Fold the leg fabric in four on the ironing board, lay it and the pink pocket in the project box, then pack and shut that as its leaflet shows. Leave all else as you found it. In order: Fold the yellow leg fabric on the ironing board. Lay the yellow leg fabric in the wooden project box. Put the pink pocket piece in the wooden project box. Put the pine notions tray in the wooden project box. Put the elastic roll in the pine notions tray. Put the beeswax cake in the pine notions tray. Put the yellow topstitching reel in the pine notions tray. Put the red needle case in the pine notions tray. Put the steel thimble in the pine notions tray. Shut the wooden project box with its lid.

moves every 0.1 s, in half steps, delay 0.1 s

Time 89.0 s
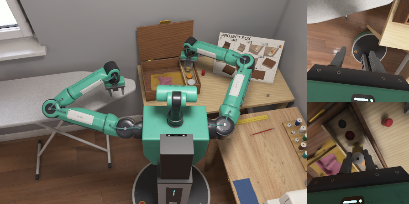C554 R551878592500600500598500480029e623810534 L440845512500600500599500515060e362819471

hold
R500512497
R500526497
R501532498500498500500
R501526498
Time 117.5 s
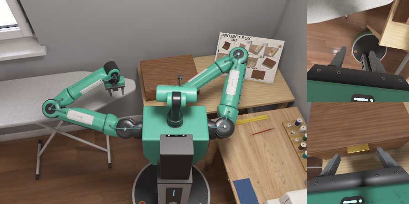C554 R526864538490574567599500515095e615791531 L439845512500600500599500515060e362819471

R504414483471500496500
R502434487478500497500e521470473
R502454490482500497500
R502476494
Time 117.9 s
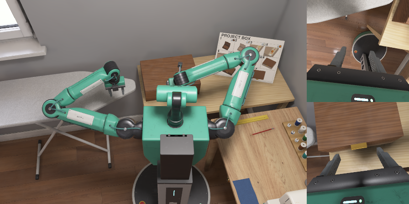C554 R526848535491585551599501516095e621785525 L440845512500600500599500515060e362819471

hold
hold
hold
hold
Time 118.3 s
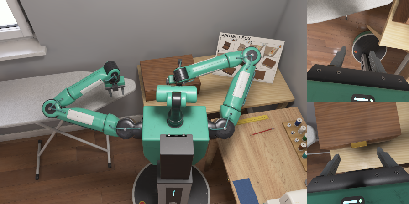C554 R526846535492587549599501515095e621784524 L440845512500600500599500515060e362819471

hold
hold
hold
hold
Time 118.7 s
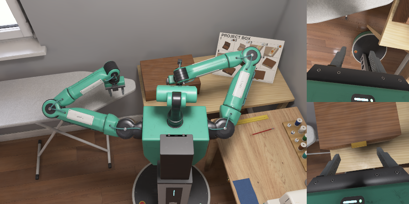C554 R526846535492587549599501515095e621784524 L440845512500600500599500515060e362819471

hold
hold
hold
hold
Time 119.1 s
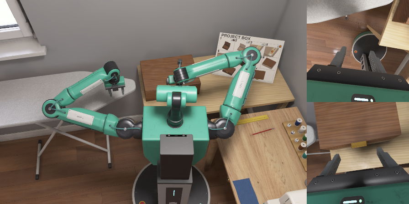C554 R526846535492587549599501515095e621784524 L440845512500600500599500515060e362819471

done
